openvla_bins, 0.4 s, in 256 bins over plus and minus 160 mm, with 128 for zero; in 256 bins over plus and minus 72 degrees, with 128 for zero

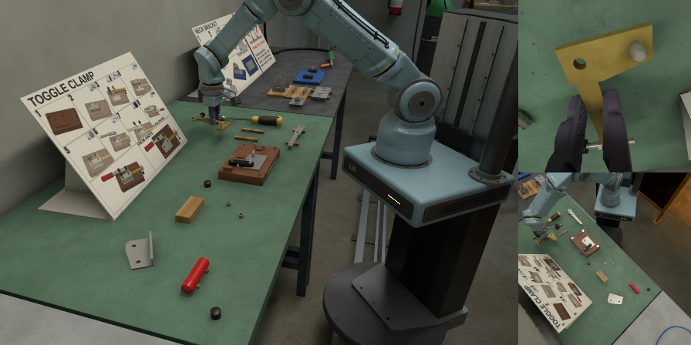R -142 -163 1235, -3 86 50, -41 45 -79, 15. Base. Camera 1363, 1 -87 -49

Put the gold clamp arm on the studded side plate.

165 133 78 127 178 155 0 128 128 128
